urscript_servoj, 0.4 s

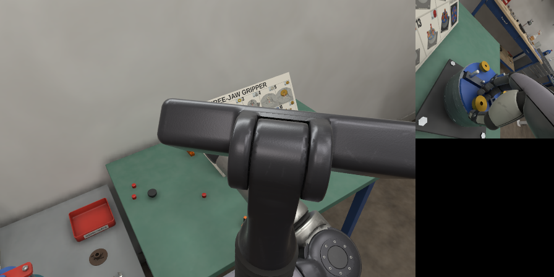R joints 116 -11 -33 81 -2 -50 103, 503 -356 964, 0 0 -100, -37 -93 0, 26, tips 12 20 104, 20 60 106, 4 57 105, -9 37 47. Torso joints 834. Base. Camera -73 125 1721, 68 -35 -64, -50 -87 -5
servoj([2.0302, -0.1920, -0.5843, 1.4165, -0.0362, -0.8647, 1.8059])
rq_move(173)
set_thumb([0.012, 0.020, 0.104])
set_index([0.020, 0.060, 0.106])
set_middle([0.004, 0.057, 0.105])
set_ring([-0.009, 0.037, 0.047])
set_torso([0.834])
set_base([0.000, 0.000, 0.0000])

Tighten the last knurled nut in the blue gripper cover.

servoj([2.2181, -0.1720, -0.5062, 1.8109, -0.3201, -0.1350, 1.3320])
rq_move(196)
set_thumb([0.012, 0.024, 0.104])
set_index([0.020, 0.053, 0.105])
set_middle([0.005, 0.058, 0.105])
set_ring([-0.008, 0.034, 0.055])
